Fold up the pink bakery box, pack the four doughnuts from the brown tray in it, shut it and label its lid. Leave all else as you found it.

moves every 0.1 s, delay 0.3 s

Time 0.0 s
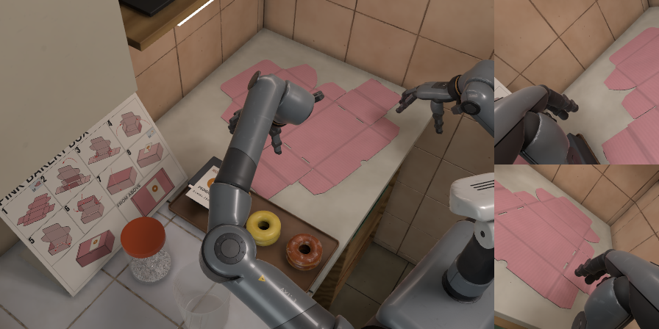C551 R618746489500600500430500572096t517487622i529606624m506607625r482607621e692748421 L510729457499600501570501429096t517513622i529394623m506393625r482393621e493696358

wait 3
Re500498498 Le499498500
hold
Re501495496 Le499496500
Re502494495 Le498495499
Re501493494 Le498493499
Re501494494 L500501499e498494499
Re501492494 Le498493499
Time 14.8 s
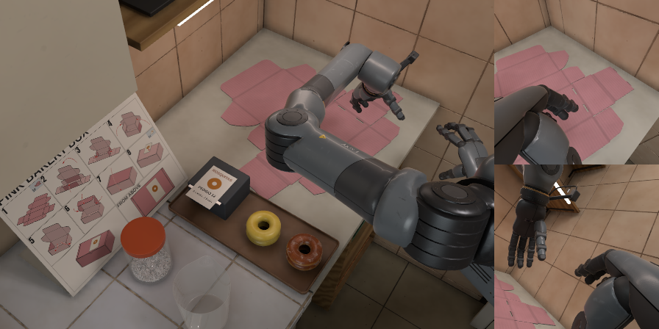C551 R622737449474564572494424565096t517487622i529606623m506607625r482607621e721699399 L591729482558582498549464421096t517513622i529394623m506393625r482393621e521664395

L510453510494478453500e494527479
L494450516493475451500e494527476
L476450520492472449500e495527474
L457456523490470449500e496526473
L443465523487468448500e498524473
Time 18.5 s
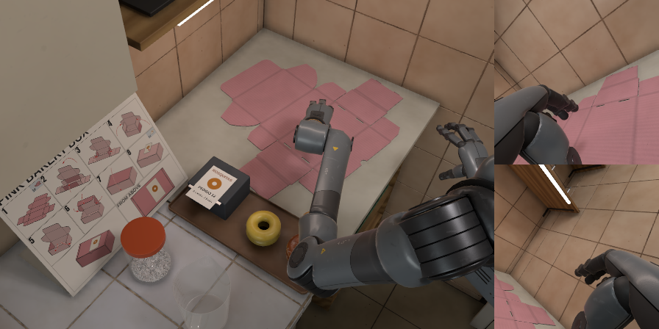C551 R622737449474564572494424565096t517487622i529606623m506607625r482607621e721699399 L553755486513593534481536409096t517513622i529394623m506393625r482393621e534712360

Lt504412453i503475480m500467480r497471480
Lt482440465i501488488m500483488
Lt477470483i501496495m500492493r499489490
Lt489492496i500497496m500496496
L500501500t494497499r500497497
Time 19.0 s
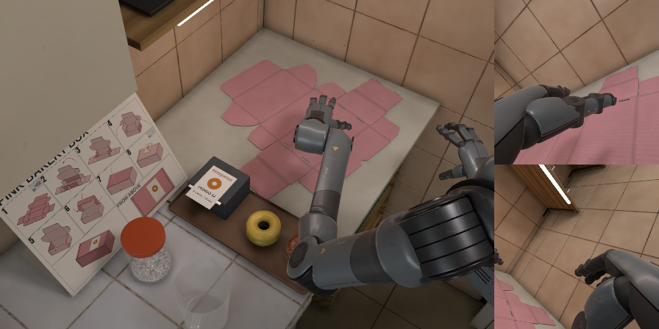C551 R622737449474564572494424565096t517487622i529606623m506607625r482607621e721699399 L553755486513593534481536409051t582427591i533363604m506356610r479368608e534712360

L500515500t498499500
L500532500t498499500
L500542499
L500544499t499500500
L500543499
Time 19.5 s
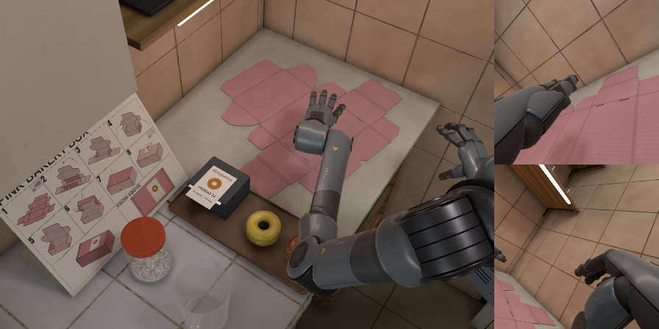C551 R622737449474564572494424565096t517487622i529606623m506607625r482607621e721699399 L553757486513593534481536409028t559397574i533358597m506347601r478356597e535712360

L499540499499500500500
L499532499
L499523500500500500500
L500516500
L500511500
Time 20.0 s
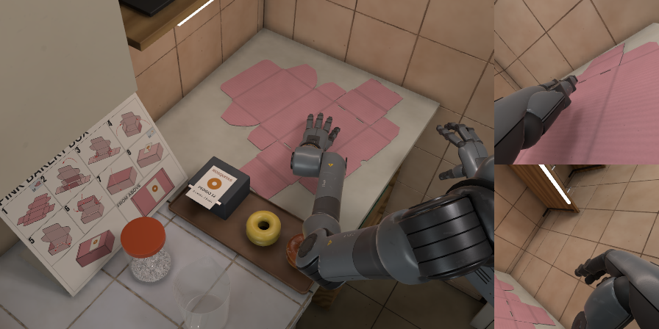C551 R622737449474564572494424565096t517487622i529606623m506607625r482607621e721699399 L553780486513593533481535408028t558397574i533358597m506347601r478356597e539712365

L500507499
hold
Lr500501502
Lm500502502
Lr500502503
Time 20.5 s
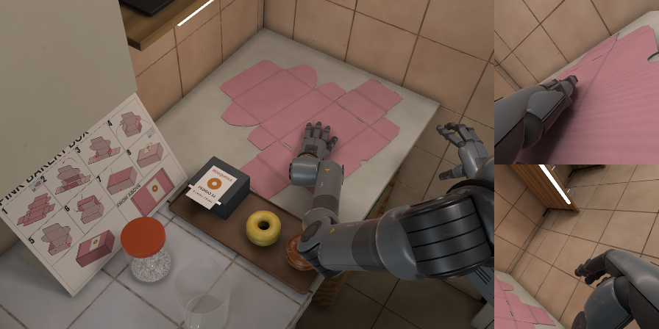C551 R622737449474564572494424565096t517487622i529606623m506607625r482607621e721699399 L553787486513593534481536409029t558397574i533358597m506346600r478355596e540711370

L500503500m500502503r500501501
L500504500m500502503
L500505499m500503504
L500505499r500503503
L509505495m500504504r500504504
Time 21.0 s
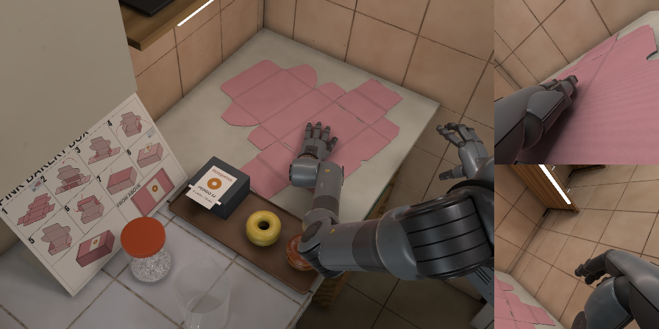C551 R622737449474564572494424565096t517487622i529606623m506607625r482607621e721699399 L553788486513593534481536409029t558397574i533357596m506346600r478354595e540711370

L520506489r501504505
L527506484
L529505482i500501501m500505505
L529506482m500505506r501506507
L529506483
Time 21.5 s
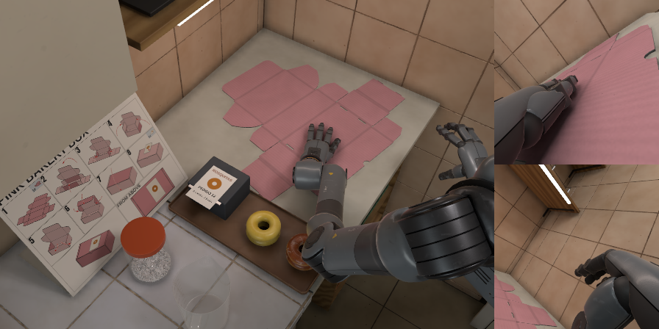C551 R622737449474564572494424565096t517487622i529606623m506607625r482607621e721699399 L557789485513593535482537409030t558397574i533357596m506345599r478354594e543714367

L528507483i500501502
L528507483m500506507r501506507
L529507482i500502502r501507507
L528507482i500503503m500507508r501507508
L520507487i500503503r501508508
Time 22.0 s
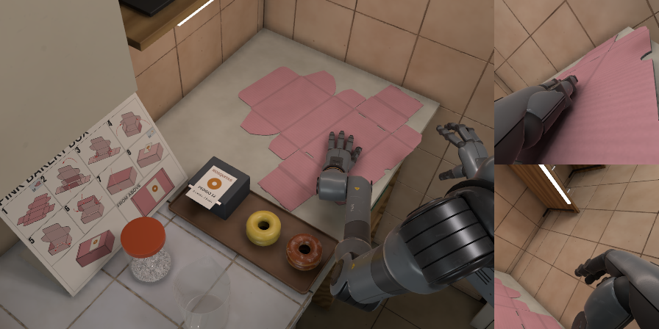C551 R622737449474564572494424565096t517487622i529606623m506607625r482607621e721699399 L571789477513592536482538409030t558397574i533357596m506345599r478354595e556721356

Li500501501
Lm500507507r501508508
hold
Rt500501501i500499501m500498500r500498500 L501508496r501508508
R499506502501499500500t500504501i500498501m500499500r500497500 L505508494r501508509
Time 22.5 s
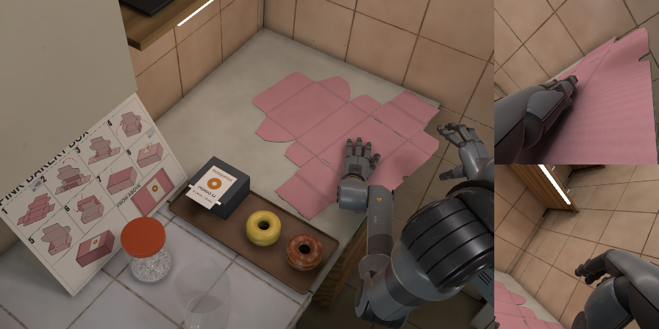C551 R622737448474564572495424565096t517487622i529606623m506607625r482607621e721699399 L581789471513592537482539409028t558397574i533358597m506346601r478355596e565724349

R497512504503497500500t500501500i500499500m500499500r500499500 L509508491m500506507
R496515505504496500500t500504501i500497501r500496500 L510504491i500500499
R496516505504496500500t500505501i500496501m500498500r500499500 L508498493
R497517505504496500500i499494501m500495500r500495500 L504490497
R498517505504495500500t500505500i499494500m500495500r500495500 L501482501
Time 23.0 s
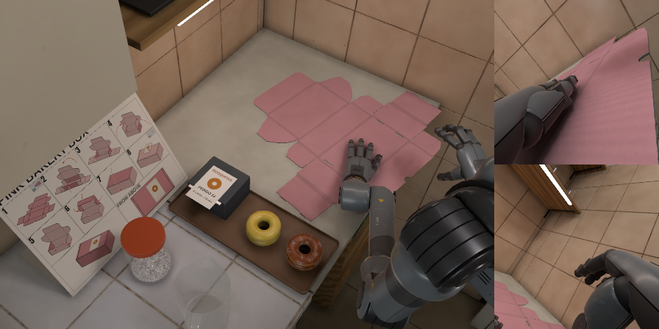C551 R622739449472563573493423563096t517490623i529604624m506606625r482604621e721700400 L583789470513592537482539410028t558397574i533358597m506347601r478355597e566724348

R499517505504495500500t500504500m500495500 L497469508493501501500m500501500r501505504e485498507
R499517505504495500500t500504500i500496500m500495500r500495500 L495458514489501502500i500500501m500496495r500496496e469494519
R500517505504496500500t500504500i500496500m500495500r500495500 L494453517486501503500m500494494r499493493e457489530
R500518506504496500500t500505500i500495500m500495500r500495500 L493455517486501503500i500499500r499493493e454483537
R501518506504495500500t500505500i500496500m500495500r500495500 L495469512491501502500m500498498r500496496e467485528
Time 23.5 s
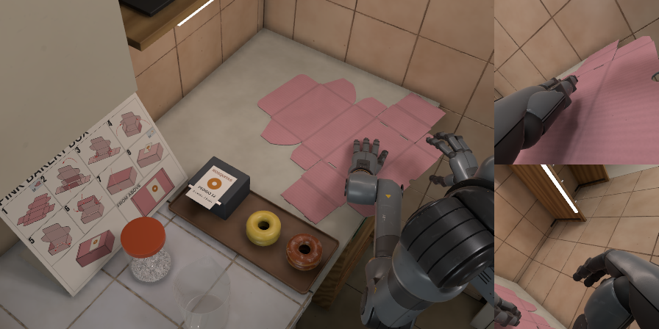C551 R620747452467557575489419557086t517496623i528597625m506601625r483599621e718702404 L585783469513594533481535408025t558397574i533358596m506353608r479363605e566724347

R502517506504495500500t500505500i500496500m500495500r500495500 L498487504496501501500
R504517505503495500500t499504500i500496500m500495500r500495500 Li500501500
R504516504503495500500t499505500i500496500m500495500r500495500
R504516505504495500500t500505500i500495500m500495500r500495500 L500500500
R503516506504496500500t500505500i500495500m500495500r500495500
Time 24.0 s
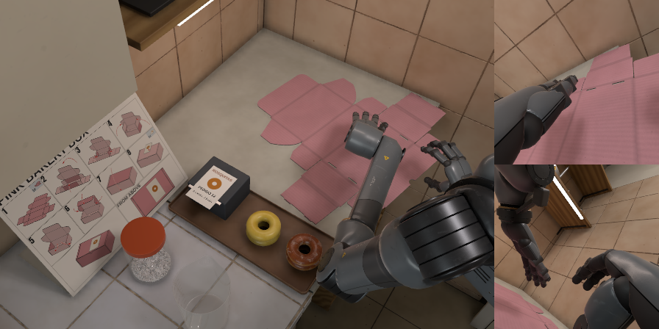C551 R621757456460551576484414548072t517503623i528590625m506593624r483591621e715703408 L582762476509599513479515403029t558397574i533357596m506347602r478356597e548718360

R503516505503495500500t500505500i500495500m500495500r500495500
R504515505503495500500t500505500i500495500m500495500r500495500
R505515505503495500500t500504500i500495500m500495500r500496500
R504514505503495501500t500504500i500495500m500495500r500495500
R504514504503495501500t500504500i500496500m500495500r500496500
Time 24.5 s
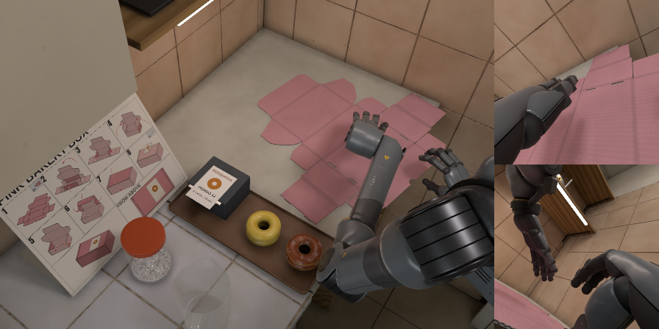C551 R623766459453545576480411541057t517510623i527583625m506585624r484583621e712705412 L582762476509599513478515404028t558397574i533358596m506347601r478356597e549718360

R504513504503495500500t500504500i500496500m500495500r500495500
R504512504503495500500t500504500i500496500m500495500r500496500
R504511504503495501500t500504500m500495500
R502507502502496500500t500501500m500499500r500498500
Rt501509499i500494499m500498499
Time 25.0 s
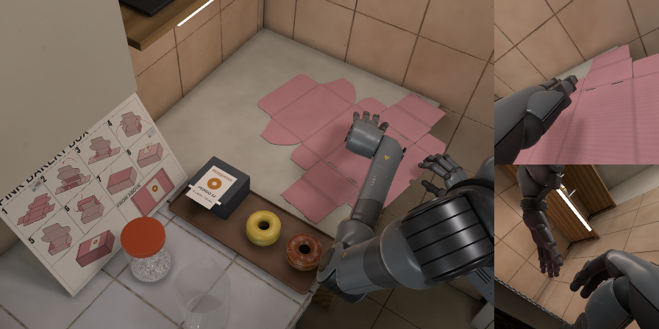C551 R625773461445540573477408533044t517516623i526576625m506578625r485577621e708707416 L582762476509599513478515404028t558397574i533358596m506347601r478356597e549718360

R500500500500500500500t500502500i500499500m500499500
Rt500506499i500496499m500497499
Rt499497501i500503501m500500501
Ri500502500 Lt507504502i500503504m500501501r500501500
Lt521527516i499511512m500510509r502517514
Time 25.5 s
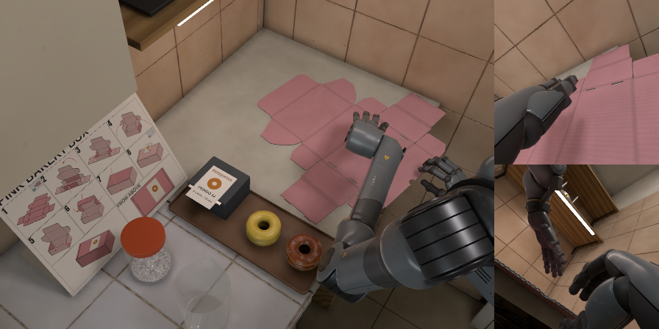C551 R626776462441538572476407529032t517523623i526570624m506573624r485573621e706708417 L582762476509599513478515404028t558397574i533358596m506347601r478356597e549718360

Rt500499500 Lt517556535i497525522m500523517r506560522
Lt489582546i497528521m500535519r508594495
Lt444592534i498520513m500535514r507582459
Lt447564516i498515507r503544449
Lt460534501m500511502
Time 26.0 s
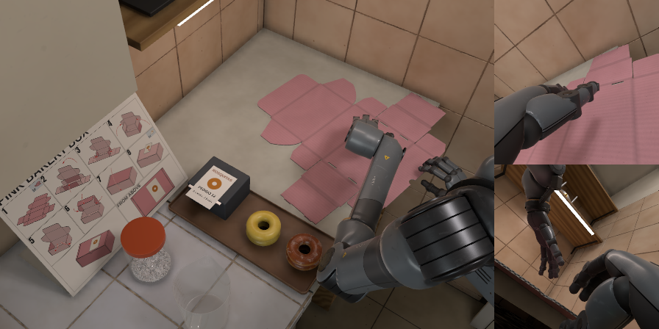C551 R626776462441538572476407529036t517520624i526573624m506573625r485573621e706708417 L582762476509599513478515404047t579432597i531373612m506363615r482394619e549718360

Lt485514496
Lt492506498r500501497
hold
hold
hold
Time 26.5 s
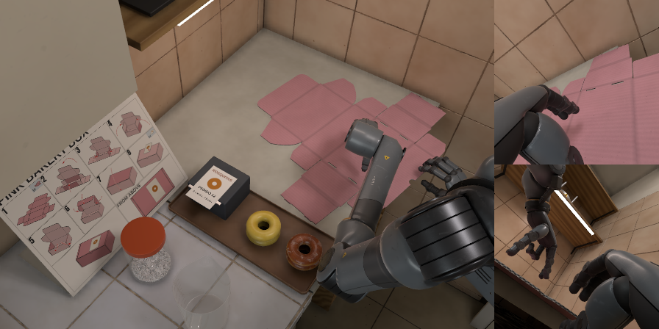C551 R626776462441538572476407529036t517521624i526573624m506573625r485573621e706708417 L582762476509599513478515404096t520511623i529398625m506393624r487459568e549718360

R494501505t500503500i500497500m500497500r500497500
R489502511t501507499i500498500m500497499r501494500
R487502514t500502500i500499500m500497500r500498500
R487501514t500504500i500496500m500495500r500495500
R486501514t500503500m500495500r500495500
R487502513t500504500i500496500m500494500
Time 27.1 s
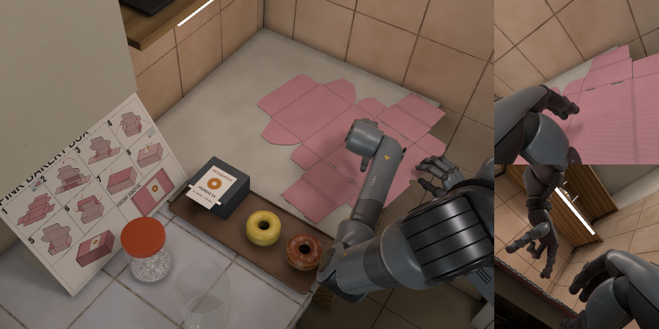C551 R624776465441538572476407529031t517523624i526571624m506571625r485571621e704709418 L582762476509599513478515404096t517513622i529398625m506393624r487460567e549718360

R491501510t500504500i500496500m500495500r500495500
R494500505t500503500i500496500m500496500
R497500503t500504500i500496500
Rt500503499i500499499
Rt501512497i500494499m500496499
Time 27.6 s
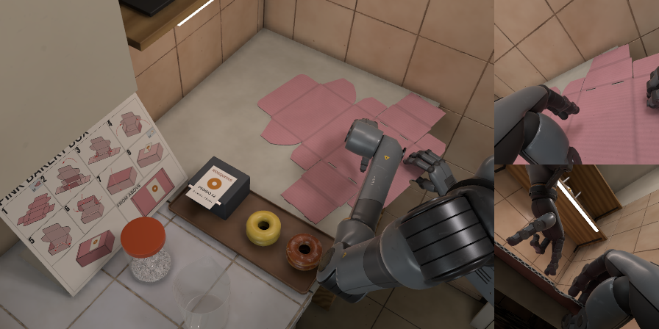C551 R617777472441537572476407529020t517528623i525566624m506564625r486564621e699711421 L582762476509599513478515404096t517513622i529398625m506393624r487460567e549718360

Rt500503500i500497500m500497500r500497500
Ri500498501
Rt500497501i500502500m500501500r500496500
Rt500506498i500497499m500497499r500499500
Rt501514495i499492497m500495498r500496500
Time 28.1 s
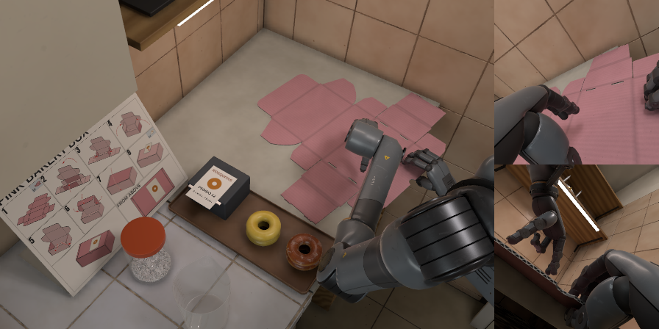C551 R616777472441538572476407529006t517537622i525560624m506559624r486561621e698711421 L582762476509599513478515404096t517513622i529398625m506393624r487460567e549718360

Rt500502501i500498501m500496501r500495500
Rt500494502i500502502m500501501r500495500
Rt501506498i500499500m500498499r500497499
Rt503521491i499491496m500496497r500499499
Rt504528486i499486493m500493496r500499499
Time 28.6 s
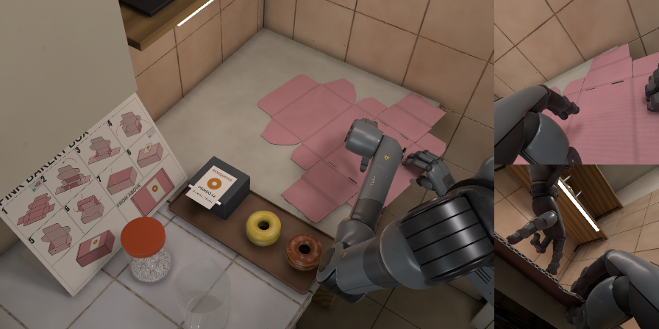C551 R616777472441538572476407529002t517539622i524557623m506557624r487557622e698711421 L582762476509599513478515404096t517513622i529398625m506393624r487460567e549718360

R500500499500501500500t503524488m500493496r500495498
R499499496500504500500t503524489i499487495m500491496r501493497
R498499493500506500500
R497498491500509500500i499488495
R497499490499511500500
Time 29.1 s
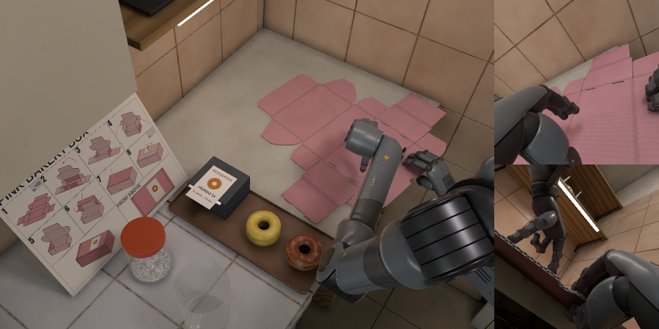C551 R616777472442537572476407529000t517541621i524555623m506557624r487556621e698711421 L582762476509599513478515404096t517513622i529398625m506393624r487460567e549718360

R496500489499512500500
R495500491499511500500
R497500494500508500500
hold
hold
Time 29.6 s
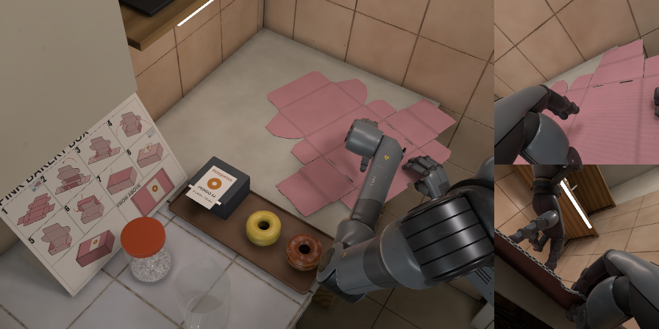C551 R615776468452537580481407532000t517540622i524555623m506556624r487556621e696715414 L582762476509599513478515404096t517513622i529398625m506393624r487460567e549718360

hold
L493499502500502501500t500499500i500499499m500501500
L486499505500505501500t500493502i500501501m500504501r500500499
R499500500499500500500 L482499506499506502500t500498500i500499500m500503500
L483498506499507502500t499495501i500502499m500505500
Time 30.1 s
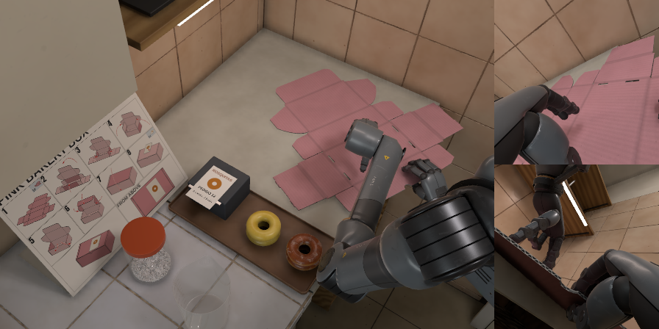C551 R614776466460537584483407533000t517540622i524555623m506556624r487556621e694716411 L582762476509599513478515404096t517513622i529398625m506393624r487460567e549718360

L483498505500507502500t499496501i500503500m500504500
L484498505500506501500t500493501i500504500m500505500
L484498506499506501500i500504500m500505500r500500501
L483498506499506502500t500496500m500505500
L483498505499507502500t500497500i500504500m500505500
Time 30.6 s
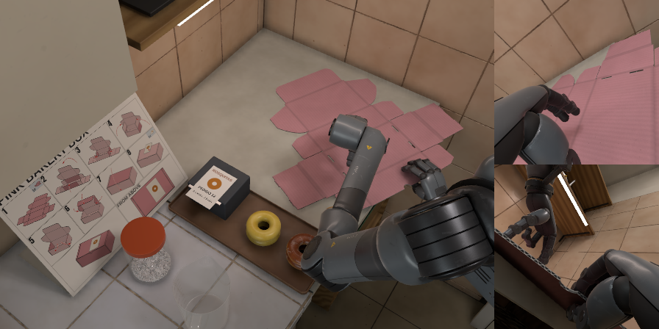C551 R614776466460537584483407533000t517540622i524555623m506556624r487555621e695716411 L574762478507599512467513406091t517507623i528401625m506398625r487460566e540713364

L484498505500507502500t500496500i500504500m500505500
L484498506500506502500t500496500m500505500
L484498506499506502500t500496500i500504500m500505500
Rt505524489 L483499505499506502500t500496500i500504500m500505500
L483498505500507501500m500505500
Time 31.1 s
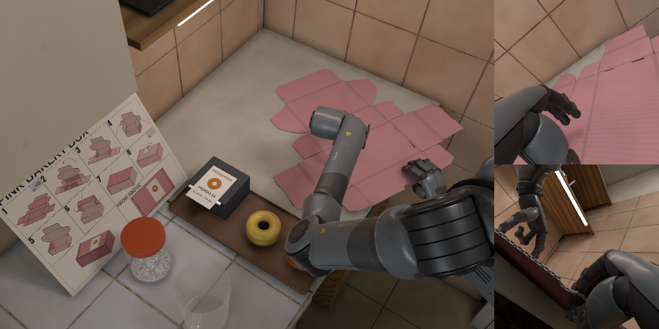C551 R614776466460537584483407533000t517540622i524555623m506556624r487555621e695716411 L565761481505599510456511411077t517500624i528407625m506406625r487460567e533708369

L483498505500507501500t500497500i500504500m500505500
L483498506499506502500t500494500i500504500m500505500
L484498506499506502500t499497500i500504500m500505500
L484497506500506502500t499495500i499506500m500505500
L484498505500506502500i500504500m500505500
